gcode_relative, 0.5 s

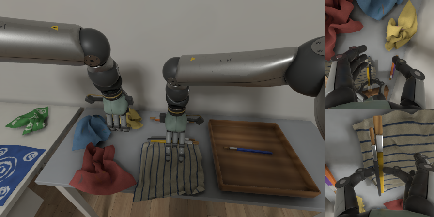R 531 -4 42, -11 -1 -99, -99 -3 11, 15, tips 0 -19 129, 23 82 143, 0 14 131, -23 82 143. L 552 191 133, 26 1 -97, 97 -2 26, 60, tips 0 40 145, 23 -38 147, 0 -38 147, -23 -38 147. Base. Camera 140 9 551, 75 7 -66, 9 -100 0

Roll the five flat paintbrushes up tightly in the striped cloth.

T1 G91 G1 X-62.4 Y-1.3 Z-11.4 A-0.2 B1.6 C0.4 S0.4
T2 G91 G1 X0.0 Y0.0 Z0.0 A0.0 B0.0 C0.0 S60.1
